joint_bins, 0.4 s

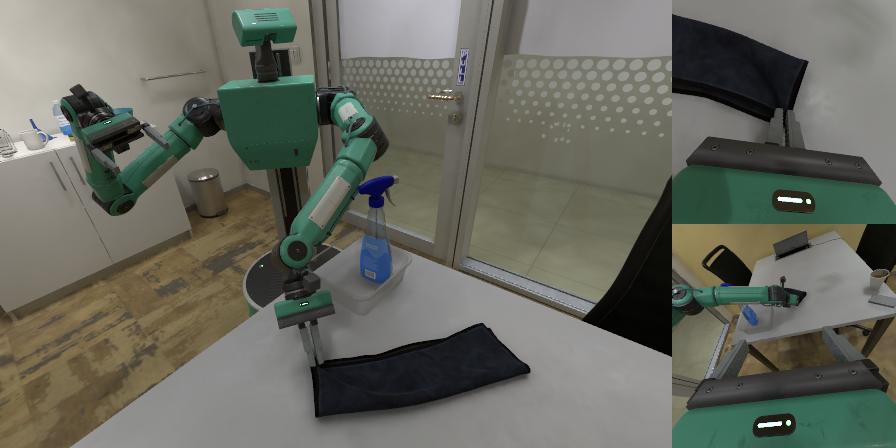R joints 44 45 -4 121 -93 82 5, 560 -246 1102, 53 73 -43, 75 -64 -16, 110. L joints 90 7 -121 49 -112 48 76, 892 123 777, 63 16 -76, 25 -97 0, 5. Torso joints 520. Camera 1304 172 1322, -86 2 -51, 6 100 -6

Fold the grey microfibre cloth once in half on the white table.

128 128 128 128 128 128 128 255 128 128 128 128 128 128 127 49 128
